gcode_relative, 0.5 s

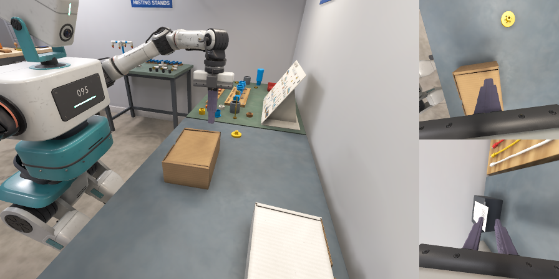R 609 -599 887, 88 -13 -47, -46 7 -88, 30. L 544 104 947, -1 -9 -100, 100 -6 0, 0. Base. Camera 615 -545 1255, -10 85 -52, 99 13 3

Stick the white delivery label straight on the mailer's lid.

T1 G91 G1 X21.4 Y-2.6 Z-1.8 A-0.2 B0.0 C0.1 S29.6
T2 G91 G1 X0.0 Y0.0 Z0.0 A0.0 B0.0 C0.0 S0.1
